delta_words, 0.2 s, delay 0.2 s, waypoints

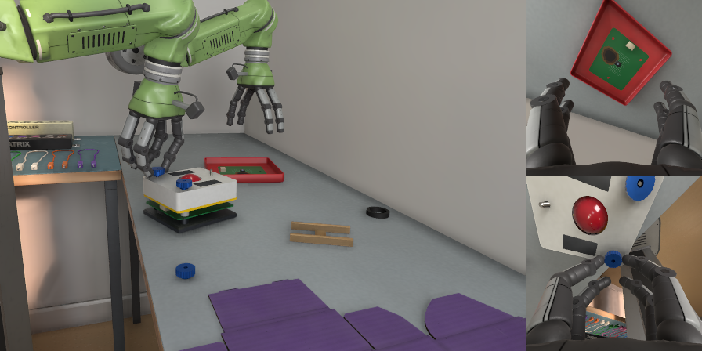R -194 177 708, -19 98 9, -47 -1 -88, 24, tips 18 -21 147, 18 19 147, -18 15 146, -18 -13 147. L -16 144 1033, 0 100 0, -70 0 72, 126, tips 18 73 147, 18 -73 147, -18 -73 147, -18 73 147. Base. Camera 270, 1 26 97, 100 -4 0

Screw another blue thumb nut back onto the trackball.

R right 1 near 15 ccw 56 open 1t500500500i500501500m500492501r500508500 L right 0 tipaway 0t500500500i500500500m500500500r500500500 B500501500
